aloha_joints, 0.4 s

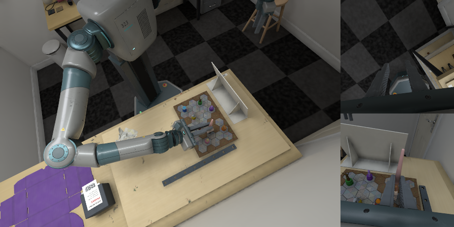R joints 76 58 -97 109 -65 15 137, 640 -138 979, 40 80 -45, 90 -44 0, 12. L joints 110 76 -118 102 93 -80 65, 519 537 977, 1 -1 -100, 64 -77 1, 42. Torso joints 742. Base. Camera 720 -365 1700, -34 22 -91, 77 63 -14
[1.924, 1.328, -2.057, 1.786, 1.624, -1.404, 1.128, 0.33, 1.329, 1.011, -1.696, 1.901, -1.130, 0.259, 2.399, 0.09, 0.742, 0.000, 0.000, 0.000]

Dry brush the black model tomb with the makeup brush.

[1.923, 1.327, -2.057, 1.785, 1.625, -1.403, 1.128, 0.33, 1.328, 1.011, -1.695, 1.898, -1.129, 0.261, 2.396, 0.00, 0.742, 0.000, 0.000, 0.000]
